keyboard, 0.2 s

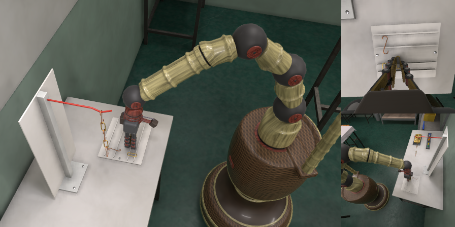R -91 1104 767, -7 100 1, 18 0 98, 14. Base. Camera 1138, 5 76 64, 100 -6 0

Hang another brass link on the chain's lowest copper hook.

> r7 x5
